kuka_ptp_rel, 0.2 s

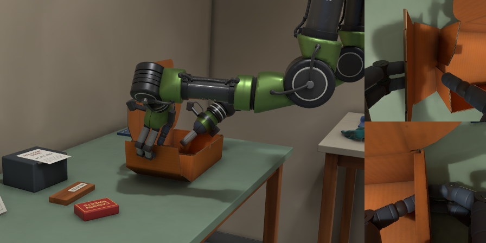R joints -4 -6 83 55 -48 50, 545 -124 19, 66 1 -75, 1 -100 0, 4, tips 0 -11 127, 12 11 129, -12 11 129. L joints 11 0 92 55 -93 75, 498 174 89, 21 -24 -95, -6 -97 24, 42, tips 0 30 129, 12 -30 131, -12 -29 131. Torso joints 740. Base. Camera -48 1309 455, 37 -90 -22, -92 -39 3

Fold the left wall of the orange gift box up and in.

R: GRIP(0.0)
L: PTP_REL {A1 -3.78, A2 -1.31, A3 3.07, A4 1.27, A5 2.89, A6 2.08}
L: GRIP(41.4)
